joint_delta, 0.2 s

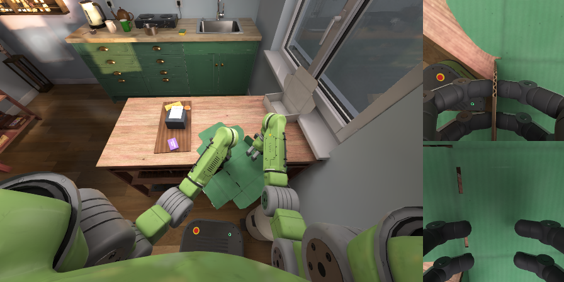R joints 3 -4 55 55 129 140 -8, 515 -204 822, -5 5 -100, -67 74 7, 40, tips 19 -28 131, 18 28 131, -18 28 131, -18 -28 131. L joints -32 -9 54 64 124 134 -68, 458 -5 816, 8 7 -99, 67 -74 0, 0, tips 18 7 130, 18 -6 130, -18 -6 130, -18 8 130. Torso joints 682. Base. Camera 105 6 1518, 57 5 -82, 9 -100 0

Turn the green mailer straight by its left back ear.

R500503499499499503509500t500500500i500500500m500500500r500500500 L505508496493506493486501t500488491i500522484m500523483r500477483 B500500500
